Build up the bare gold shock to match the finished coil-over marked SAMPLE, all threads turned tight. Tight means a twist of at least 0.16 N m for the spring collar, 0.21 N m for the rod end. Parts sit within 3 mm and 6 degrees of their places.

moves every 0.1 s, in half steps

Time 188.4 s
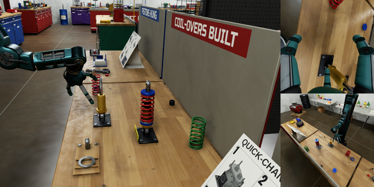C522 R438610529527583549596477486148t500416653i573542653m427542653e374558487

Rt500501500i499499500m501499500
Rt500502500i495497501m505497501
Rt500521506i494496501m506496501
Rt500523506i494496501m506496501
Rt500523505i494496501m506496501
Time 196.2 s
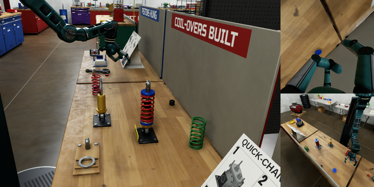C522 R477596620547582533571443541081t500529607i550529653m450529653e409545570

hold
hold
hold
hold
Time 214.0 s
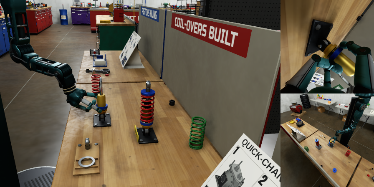C522 R456627508583556498556417499063t500529606i541524652m464521651e360566540

hold
hold
hold
hold
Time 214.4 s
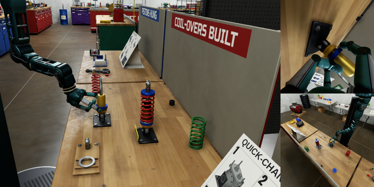C522 R456627509583556498556417499063t500530606i541524652m464521651e360566540

R501500498
hold
hold
hold
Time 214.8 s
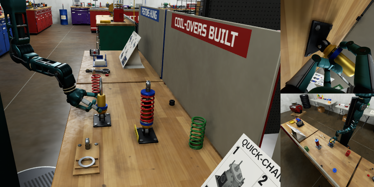C522 R456627509583556498556417499063t500529606i541524652m464521651e361566539

hold
R500500521
R498500538
R480500537
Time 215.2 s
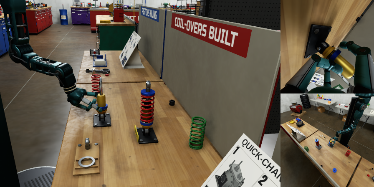C522 R456627512583556497556417498068t500530606i541524652m457525652e359566540

R463498525
R455496507
R458496489
R471500466
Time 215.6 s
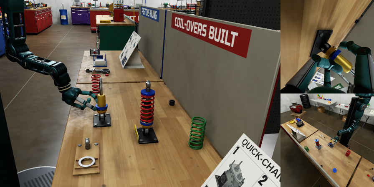C522 R448626513583556498556417499064t500530606i541524652m462522651e353565544

R491502450
R516502450
R534500459
R544500483
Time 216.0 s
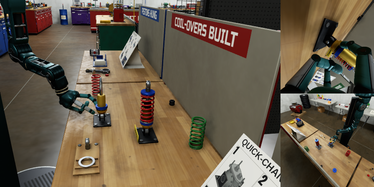C522 R449627504583556500556417499066t500530606i545526652m464521651e358566542

R554496498i496498500
R551494515
R538494526i493496500
R511500538i496498500
